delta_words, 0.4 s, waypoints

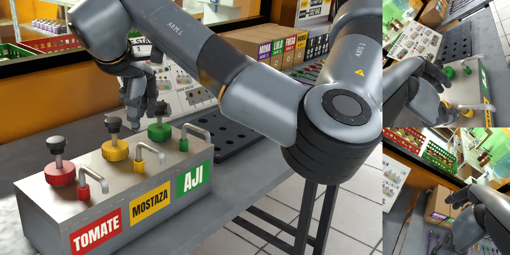R 348 77 1353, 0 100 -1, -49 1 87, 96, tips 17 -13 122, 29 106 123, 6 107 125, -18 107 121. L -88 295 667, 2 100 2, -23 2 -97, 40, tips 17 -19 123, 26 -75 125, 6 -75 125, -13 -40 66. Base. Camera 543, 1 43 90, 100 -3 0

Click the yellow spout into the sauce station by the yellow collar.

R near 1 ccw 1r500500500 L right 39 up 74 near 37 tipnear 1 ccw 14 tipleft 1 close 1t500500500i500500500m500500500r500500499 B500500500
